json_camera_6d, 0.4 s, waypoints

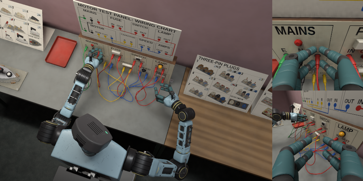R 129 -8 1538, -58 -60 55, 80 -55 25, 23, tips 18 -20 131, 19 19 131, -19 19 131, -19 -19 131. L -233 -234 1706, 29 -72 63, 95 29 -10, 3, tips 19 10 131, 19 -9 131, -19 -11 131, -19 11 131. Base. Camera 1682, 2 -39 -92
{"right": {"position": [0.129, -0.008, 1.538], "rotation": [-0.152, -0.585, -0.797, 0.799, -0.547, 0.249], "gripper": 0.023, "thumb": [0.018, -0.020, 0.131], "index": [0.019, 0.019, 0.131], "middle": [-0.019, 0.019, 0.131], "ring": [-0.019, -0.019, 0.131]}, "left": {"position": [-0.233, -0.234, 1.706], "rotation": [0.114, -0.631, -0.767, 0.952, 0.291, -0.098], "gripper": 0.003, "thumb": [0.019, 0.010, 0.131], "index": [0.019, -0.009, 0.131], "middle": [-0.019, -0.011, 0.131], "ring": [-0.019, 0.011, 0.131]}, "base": [0.000, 0.000, 0.000]}

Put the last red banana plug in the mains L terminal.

{"right": {"position": [0.129, -0.009, 1.539], "rotation": [-0.151, -0.586, -0.796, 0.799, -0.547, 0.251], "gripper": 0.023, "thumb": [0.019, -0.020, 0.131], "index": [0.019, 0.019, 0.131], "middle": [-0.019, 0.020, 0.131], "ring": [-0.019, -0.020, 0.131]}, "left": {"position": [-0.231, -0.241, 1.710], "rotation": [0.113, -0.626, -0.772, 0.951, 0.292, -0.097], "gripper": 0.003, "thumb": [0.019, 0.010, 0.131], "index": [0.019, -0.009, 0.131], "middle": [-0.019, 0.018, 0.115], "ring": [-0.019, -0.018, 0.115]}, "base": [0.000, 0.000, 0.000]}
